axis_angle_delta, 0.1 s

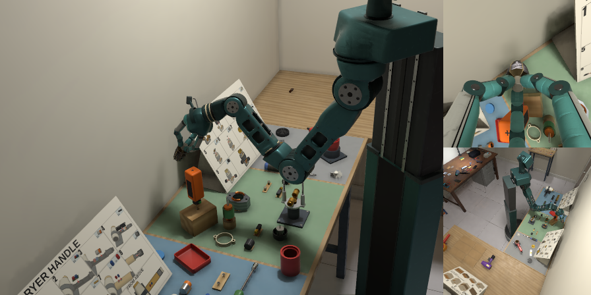R 419 -439 267, 34 -42 -84, -81 32 -50, 10, tips 0 -12 152, 12 7 152, -12 7 152. Base. Camera 878 966 1134, -33 -79 -52, -90 43 -8

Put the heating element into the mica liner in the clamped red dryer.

position: -0.9 2.5 1.2; rotation: -0.85 -0.44 0.28 6.1; gripper: 0.0; thumb: 0.0 1.2 -0.6; index: -1.6 -1.0 -1.0; middle: 1.6 -0.9 -0.9
base: 0.0 0.0 0.0
